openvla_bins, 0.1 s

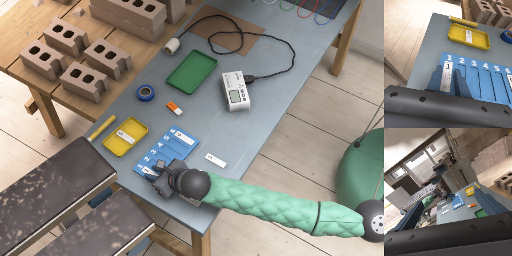R 146 -419 1604, -63 69 -35, -71 -33 61, 110. L -123 138 1595, -64 -9 76, 61 -67 42, 26. Camera 1424, -3 -55 -83

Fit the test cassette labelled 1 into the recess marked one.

128 128 128 128 128 128 255 128 127 126 128 128 128 78
